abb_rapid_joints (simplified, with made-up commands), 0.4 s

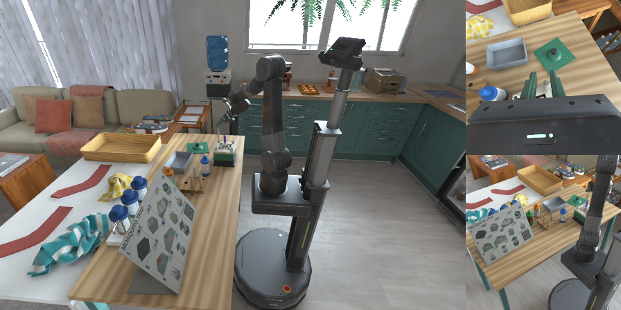R joints 54 21 97 52 36 104, 405 -372 255, 70 -18 -69, -25 -97 0, 24. Torso joints 515. Base. Camera 203 939 876, 7 -84 -55, -100 -8 0
MoveAbsJ [54.3,20.6,96.7,52.2,35.8,104.1], v10, fine, tool0;
g_MoveTo 23.9;
Set_torso [514.5];
Set_base [0.0,0.0,0.0];

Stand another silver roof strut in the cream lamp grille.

MoveAbsJ [50.2,16.5,100.4,52.8,39.2,100.9], v200, fine, tool0;
g_MoveTo 27.9;
